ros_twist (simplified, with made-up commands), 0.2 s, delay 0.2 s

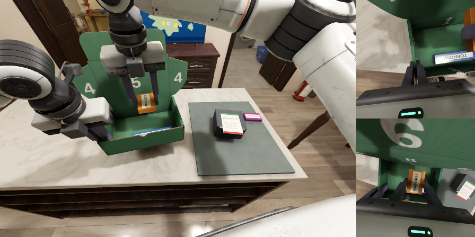R 486 0 1092, 15 -1 -99, 0 -100 1, 53. L 428 143 1013, 24 -1 -97, 0 -100 1, 9. Base. Head -14 46. Camera 148 -20 1346, 68 -17 -72, -25 -97 0

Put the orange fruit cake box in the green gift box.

right_twist: {linear: {x: 0.010, y: 0.033, z: -0.086}, angular: {x: 0.00, y: 0.00, z: 0.00}}
right_gripper: {position: 0.050}
left_twist: {linear: {x: 0.000, y: 0.000, z: 0.000}, angular: {x: 0.00, y: 0.00, z: 0.00}}
left_gripper: {position: 0.000}
cmd_vel: {linear: {x: 0.000, y: 0.000}, angular: {z: 0.00}}
head: {pan: 0.00, tilt: 0.00}
